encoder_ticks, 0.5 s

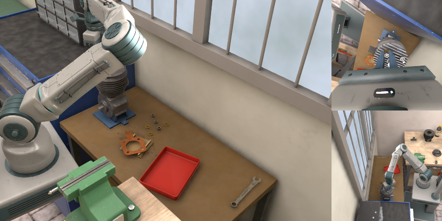R joints 29 56 100 112 -55 85 -44, 416 229 280, 0 0 -100, 78 62 0, 12. Torso joints 502. Base. Camera -39 -881 943, 45 65 -61, 83 -56 2
2379,2688,3183,3322,1420,3019,1549,12,502,0,0,2048

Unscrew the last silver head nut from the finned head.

2344,2813,3264,3319,1340,3141,952,27,503,0,0,2048
